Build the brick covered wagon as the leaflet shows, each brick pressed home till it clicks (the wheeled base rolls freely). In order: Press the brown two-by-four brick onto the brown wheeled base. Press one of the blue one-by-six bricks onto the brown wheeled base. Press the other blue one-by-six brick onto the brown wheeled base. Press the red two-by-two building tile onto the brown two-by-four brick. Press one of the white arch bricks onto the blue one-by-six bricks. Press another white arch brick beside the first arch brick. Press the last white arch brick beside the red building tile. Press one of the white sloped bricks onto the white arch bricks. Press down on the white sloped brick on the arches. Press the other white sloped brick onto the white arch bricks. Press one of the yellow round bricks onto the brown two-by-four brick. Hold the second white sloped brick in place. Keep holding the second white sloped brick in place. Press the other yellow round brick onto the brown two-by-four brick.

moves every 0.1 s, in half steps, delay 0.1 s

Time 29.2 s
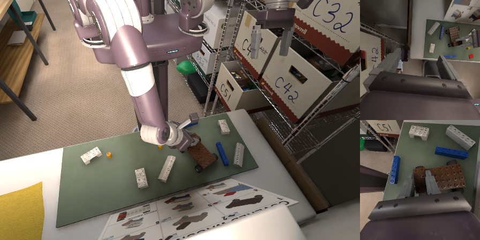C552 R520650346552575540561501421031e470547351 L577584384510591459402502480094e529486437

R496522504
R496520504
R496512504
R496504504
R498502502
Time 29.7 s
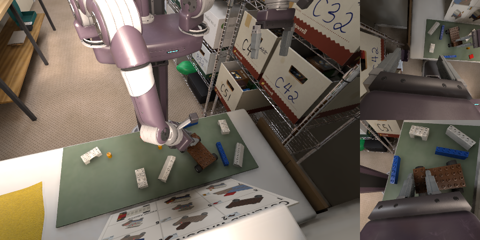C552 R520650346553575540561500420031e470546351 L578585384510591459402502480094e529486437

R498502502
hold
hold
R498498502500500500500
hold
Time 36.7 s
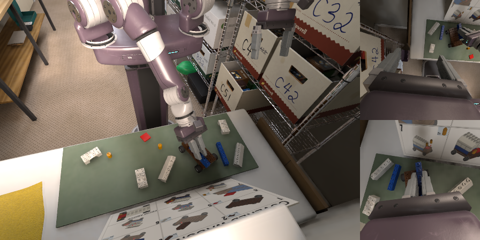C552 R525647325539577449421500439015e465553385 L578584384510591459402502480094e529486437

hold
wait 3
R494500503
R492502505498500500500e500498502
R492504505e502498500
R493506505e502500500
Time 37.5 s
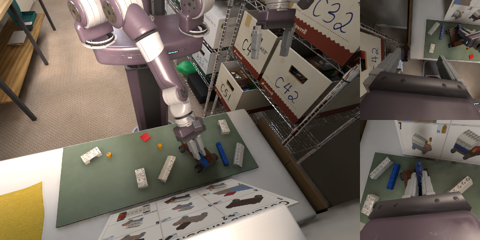C552 R524647325539576448421499439015e465552386 L578584384510591459402502480094e529486437

R494506503500502500500
R496506502
R498506502
R498506502
R496508502
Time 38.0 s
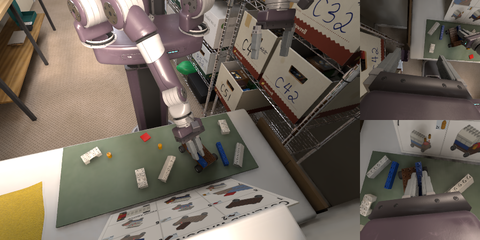C552 R524649326539576448420499440015e465554386 L578584384510591459402502480094e529486437

R496514502e504510498
R496518502e507510495
R496522504e507512495
R496524504e504512496
R496526504e504516496
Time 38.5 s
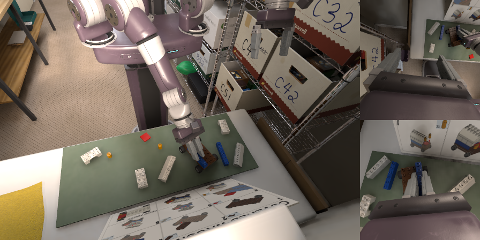C552 R524650325539575447420499440015e466554385 L577584384510591459402502480094e529486437

hold
R493524505
R493516505
R494506503
R496504504
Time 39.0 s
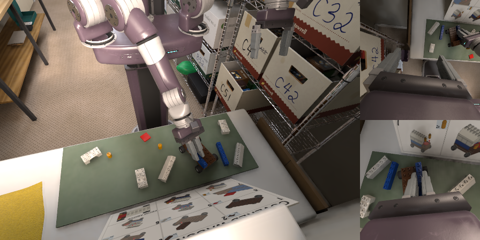C552 R524650326540575446420499440015e466554385 L577584384510591459402502480094e529486437

hold
hold
hold
R498498500500500500500
hold
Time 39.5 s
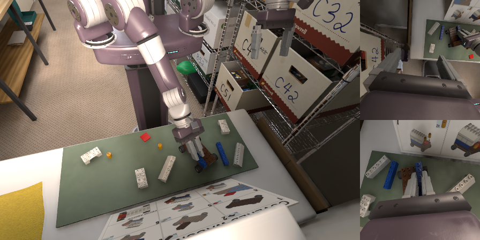C552 R524650326539575447420499440015e466554385 L578584384510591459402502480094e529486437

hold
R498498502
hold
R498498502500500500511
hold
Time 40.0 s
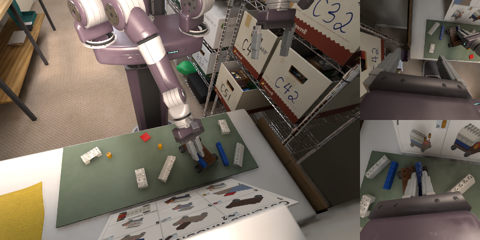C552 R524650326539575447420499440015e466554385 L578584384510591459402502480094e529486437

hold
hold
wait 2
R498480502502500500500
R502462504500502500500
R523458510496510498500e530458503 Le498500500
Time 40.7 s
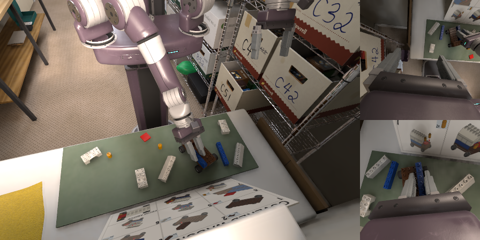C552 R524647325539576447420499440026e466550385 L578584384510591459402502480094e529486437

R547466516493518493500e549474508
R557486519489524493500e559502515
R555504519485528493503e560526521
R549512518485530493500e564538524
R547512518485530493500e560546525 Le498500502
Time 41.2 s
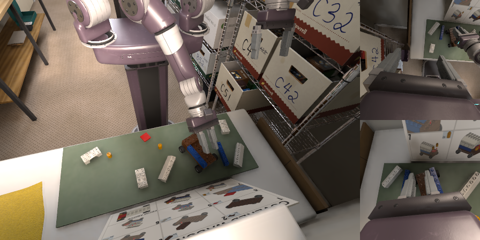C552 R537644330530568433410498457029e482551389 L578585384510591459402502480094e529486437

R551518519484526495500
R548526520486522495500
R533532515492514497500
R513530507496506498500
R502520502498502498500
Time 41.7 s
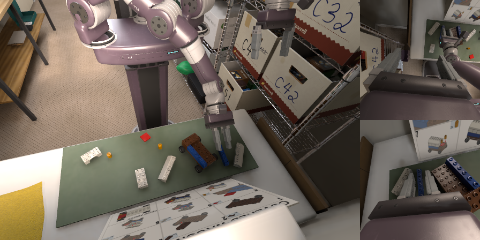C552 R547650334518559422403498476029e492564394 L578584384510591459402502480094e529486437

R498508502
hold
R498500502
R498500500
hold
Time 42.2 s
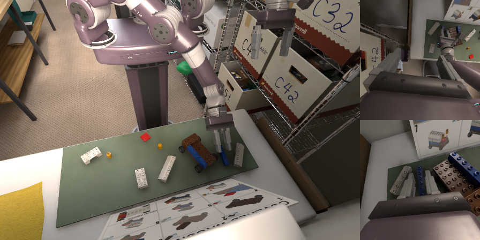C552 R548653334518559421403498477029e493567394 L578584384510591459402502480094e529486437

hold
hold
R498508498498500500500
R501518494496500500500
R501520492
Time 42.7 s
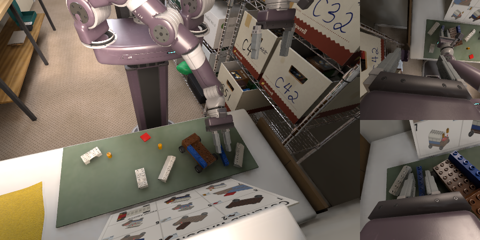C552 R548654333518558420403498477029e493568394 L578584384510591459402502480094e529486437

R501514494
R500508498
R498502500
hold
hold
hold
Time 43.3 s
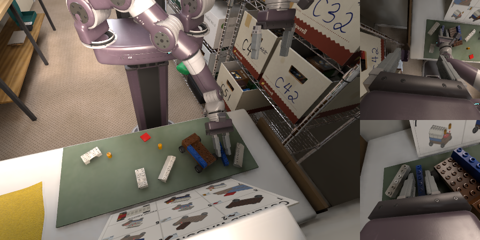C552 R548657332518557420403498477029e493573393 L578584384510591459402502480094e529486437

R498498502500500500472
hold
hold
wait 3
R496476502500498500500
R492454501500494500500
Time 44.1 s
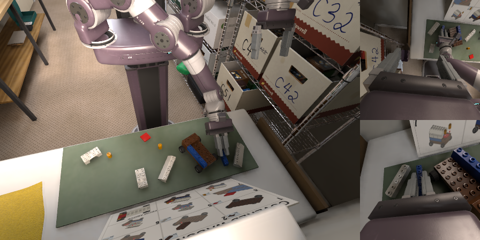C552 R548657332518557420403498477015e493571393 L578585384510591459402502480094e529486437

R478448498500484500500
R466454497500472500500
R462462499500466498500
R460472498500466500500
R456476498500468500500
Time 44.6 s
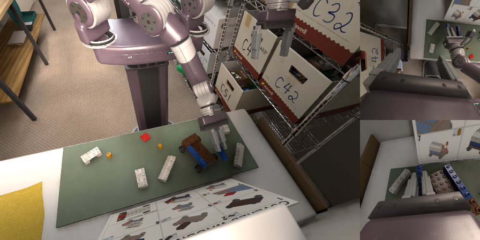C552 R542645332536557426410499456015e480557391 L578584384510591459402502480094e529486437

R456482498500472500500
R466502499500480500500e465492489
R482520500500490500500e495506486
R494520501e507510489
R498510500e507506493
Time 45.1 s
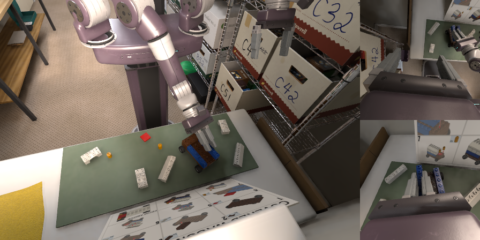C552 R534646331549558435420499440015e472555389 L577584384510591459402502480094e529486437

R498502500e505502494
R498500502e502500498
Re500500498
hold
hold
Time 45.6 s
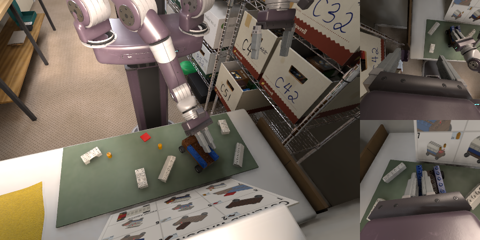C552 R535647331549558435420499440015e473555389 L578584384510591459402502480094e529485437

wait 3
R494500503
R491502507e504496498 Le500502500
R493502507e506496497
R498504504e506500497
R498506502e504506496
R496508502e502508496
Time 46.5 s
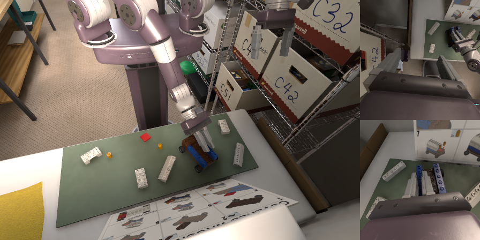C552 R534648332549558434420499440015e474555388 L578584384510591459402502480094e529486437

R498508500e504508496
R496512500
R496516502
R496522504
R496522502
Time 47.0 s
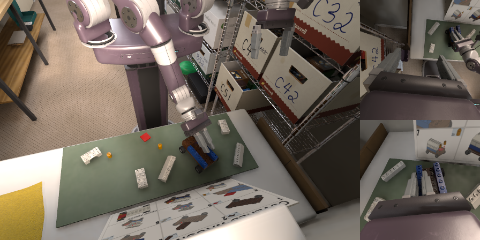C552 R534649332549556434420499440015e475556388 L577584384510591459402502480094e529486437

R496524504
R494524503
R494522503
R494514503
R494504503
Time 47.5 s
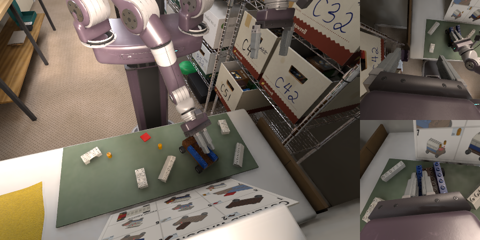C552 R534649332550555433420499440015e475557388 L577584384510591459402502480094e529486437

R496502502
hold
hold
hold
R498498500500500500500
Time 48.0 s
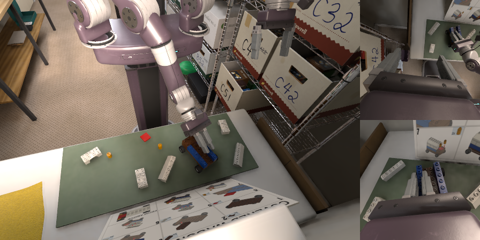C552 R534649332549557434420499440015e475556388 L578584384510591459402502480094e529486437

R498498500
hold
hold
hold
R498498502500500500511
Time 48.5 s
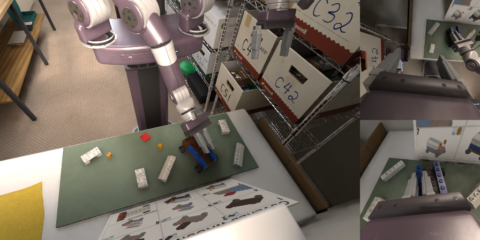C552 R534649332549557434420499440015e475556388 L578584384510591459402502480094e529486437

hold
hold
hold
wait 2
R494474501500498502500 L476512494498502500460
R486452501 L453526486498506500460
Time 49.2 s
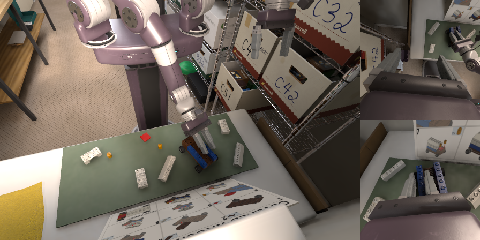C552 R534649332549557434420499440026e475556388 L578584384510591459402502480094e529486437

R456450500497496506500e476442498 L430536480496512500460e498504496
R422462499495494510500e471438487 L412544474492514499485e493510489
R398482497499492514500 L404550471492518499500
R388500496500490518540e458458474 L404552471490520499500e497512490
R384508498502488520540 L404552471488524501500
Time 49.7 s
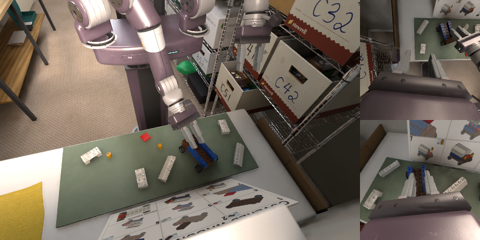C552 R520640332548559436424493436026e467542387 L559596378506589455400502491046e528488434

R384510498502486518540 L404552471488528503500
R384510498505484514517 L404550471486532503500
R384510500505484508500e443478443 L404550471486534503500e502542460
R386510500508486503500 L406550472486536503500e507534438
R388510498508488499500 L408550470486536505500e506536426
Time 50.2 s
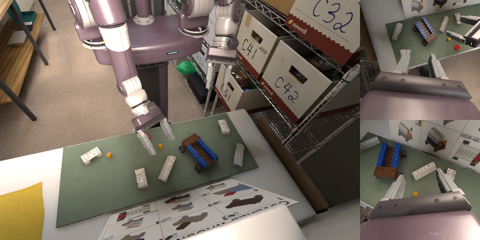C552 R487642331549568446436486424081e449534374 L532612370490584447402501520046e527501424

R386510498507492493500e406504446 L408550472485536507500e501546422
R386508500507498489500e399508441 L406548474485536507500e493550419
R388508500505504486500e392516452 L404550475485536507500e483558422
R388506500501510486500 L402550475487534507500
R386504500497514486500e381524481 L402550475489530509500
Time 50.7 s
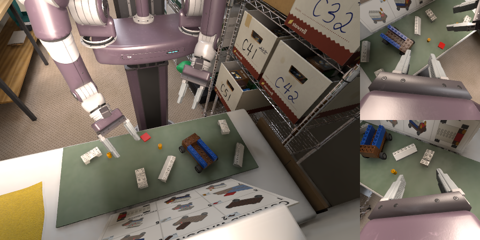C552 R458644330557566451437497422081e421537363 L507626362468577445414501551046e523515404

R386504498497516488500 L402550477489528509500
R390508496497516492500 L404552477491524507500
R402512497495516493500 L406552478493520507500
R436522498496512496500 L412552478493516507500
R472530502498506498500 L423550481495514506500
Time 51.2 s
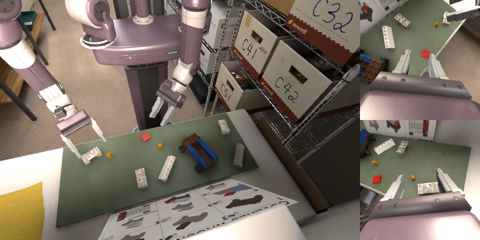C552 R430646329556558441427501432081e396544364 L481641355452571448427500568046e510533392

R492524501e483528490 L453544490496510504500
R500512502 L480538496498506504500
L496524500
L500510502
L502502502498500500500
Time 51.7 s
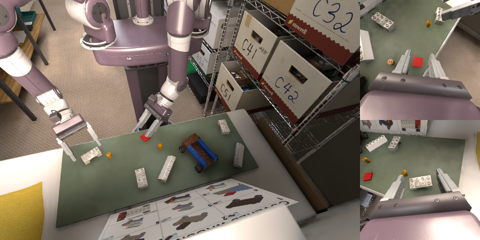C552 R428651328555558440426501433081e394547363 L473651352447569451432499573046e506542389

hold
hold
hold
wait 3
R504498502 L502498504
hold
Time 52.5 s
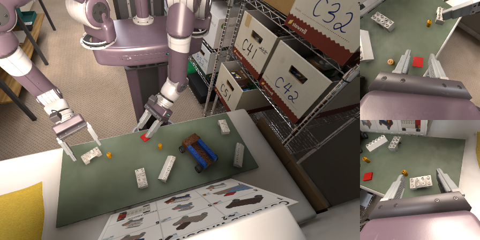C552 R428651328555558440426501433081e395548363 L473651352447569450432500573046e506543389

L502498504
hold
hold
L500516500
L498534498502502500500
R502498502 L498536498
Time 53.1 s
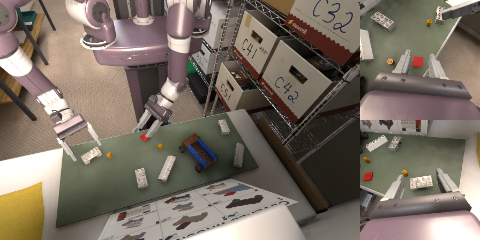C552 R428651328555558440426501433081e395548363 L473653352447569450432500573046e506544388

L498528498
L500516500
hold
hold
L502498502500500500460
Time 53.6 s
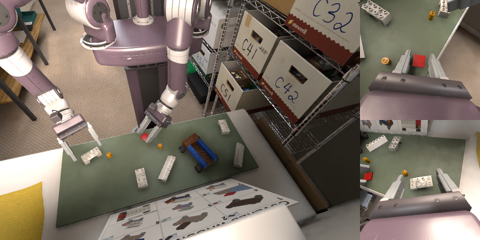C552 R428651328555558440426501433081e395547363 L472659352446569451432499574046e505550386

L500500502500500500460
L500500502500500500464
hold
hold
hold
L506474503e508476519
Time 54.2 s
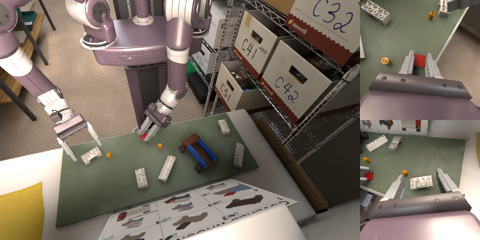C552 R428651328555558440426501433081e395548363 L472659352446569451432499574031e505550386

L516450499e521456532
L547444494500502500500
L577452487500504500500
L598460481500508500500
L604464479500508500500
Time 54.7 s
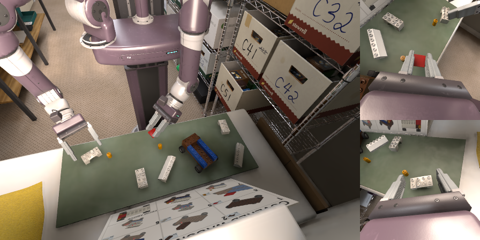C552 R428651329555558440426501433081e395548363 L486647349445569453434499576031e519539389

L606466479500508500500
L604466481498508498500
L602468483500508498500
L592474484500506500500
L563500490
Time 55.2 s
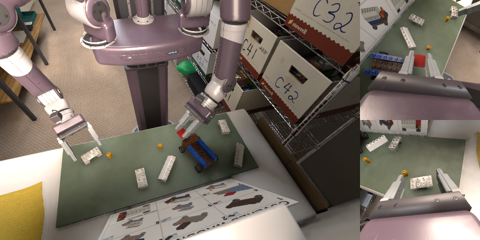C552 R428651328555558440426501433081e394548363 L510639344442569456439499580031e536534390

L531522495
L510522499
L504510500500500498500
L502502502
hold
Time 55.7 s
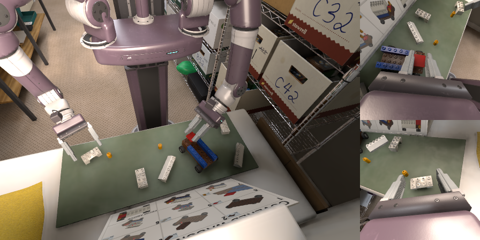C552 R428651328555558440426501433081e394547363 L517642342442569457440500580031e543537388

L500500504
hold
hold
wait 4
L502502502
L502506502498502502500
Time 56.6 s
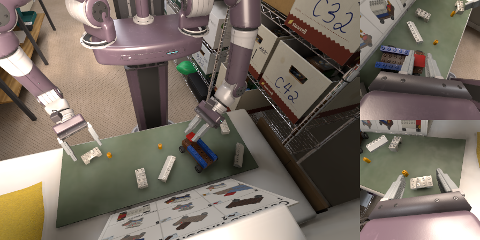C552 R428651328555558440426501433081e394548363 L517643343442569457440500580031e543537388

L502508502
L502506502
L502506502
L500508502
L500510502
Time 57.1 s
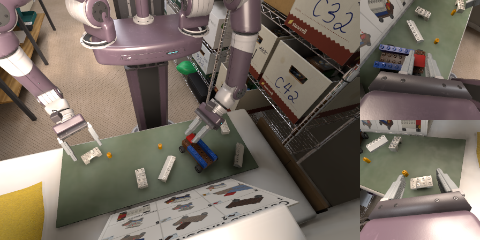C552 R428651328555558440426501433081e394547363 L517645343441568457441500581031e543539388

L500512502
L500516504
L500518504
L500516504
L500514504
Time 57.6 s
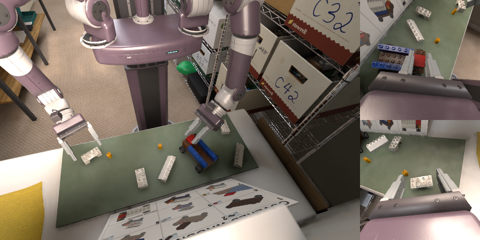C552 R428651329555558440426501433081e395548363 L517646343440567456441500581031e544542387

L500506504
L500500504
L500498504
hold
hold
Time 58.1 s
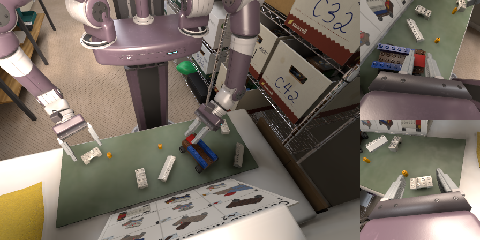C552 R428651328555558440426501433081e395548363 L517646343441568456441500581031e544541387

hold
hold
L502498502500500500510
hold
hold
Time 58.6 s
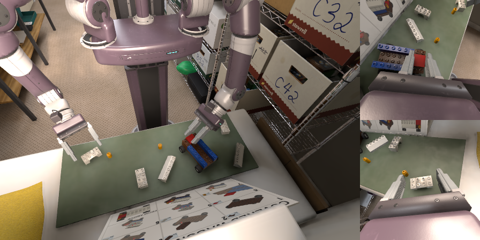C552 R428651328555558440426501433081e394547363 L517646343441568457441500581031e544541387

hold
hold
hold
hold
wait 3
R504512500504500502500
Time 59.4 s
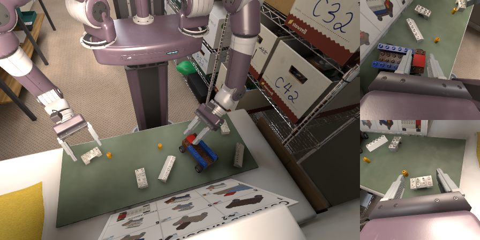C552 R428651328555558440426501433081e394547363 L517646343441568457441500581041e544541387

R504526498507500507500
R506526499
R504520498
R502512500
hold
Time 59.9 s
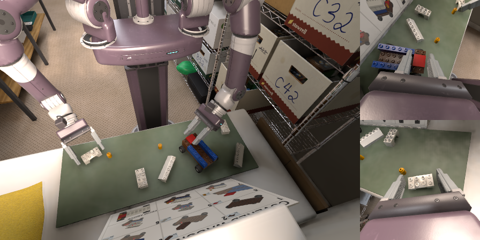C552 R429657327554562442426501433081e396551360 L517646343441568457441500581041e544541387

hold
R502498502500500500460
R502498502500500500460
R502498502500500500460
R500498502500500500490
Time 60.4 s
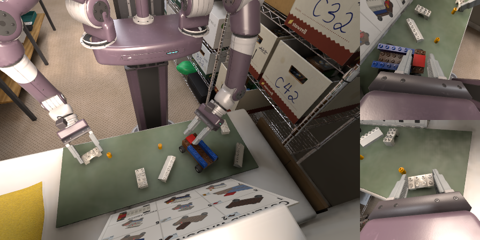C552 R429657328554562442426501433063e396552360 L517646343441568457441500581041e544541387

R500498502500500500490
R500498502500500500490
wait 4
R504474502500500502500 L501476508503504494500
R510448503500498504500 L501458516507512487500
R540440504500494504500 L501468536516522477500
R572448500499488506500 L503488553523528470500
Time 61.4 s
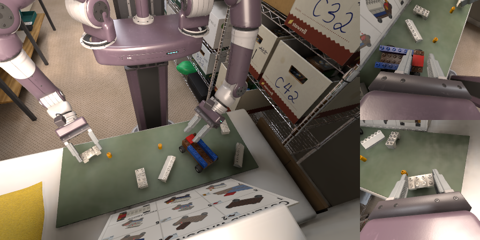C552 R431650328553563443427500432063e401542361 L517641345443573463446501584041e541532389

R599466497501484508500 L507500555523532462500
R611482496501482510500 L510506551520534456540
R613490498501484510500e611478496 L510508545514534451500e474476498
R611490498501488512500 L508506543506534450500
R611488498499494512500 L509504539498536450500
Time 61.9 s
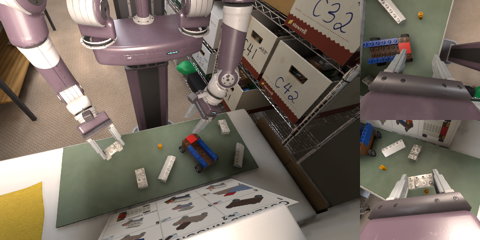C552 R458644327554569451437494423063e429534359 L519642358469595491473501596081e530521389

R609488498499500512500 L507500535490538453500
R601490495497504510500 L505500533481536464500
R593490494495508506500 L503500534476532474500
R585490495496510502500 L501500538477522492500
R578490499498510500500 L496500542483508515500
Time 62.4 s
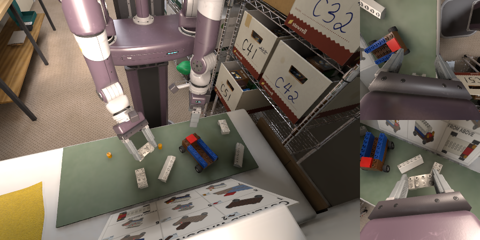C552 R482642325546573449436487424063e451531364 L520642365497599483504517598081e521519398

R574490499498512498500 L492502541489500531500e525528582
R583490495497514494500 L491502539493494539500e536510521
R597488490497514490500e535506515 L491500533498486548500e550502482
R607488491499514486500 L491498535505482553500
R611486494497514484500 L490498543513480555500
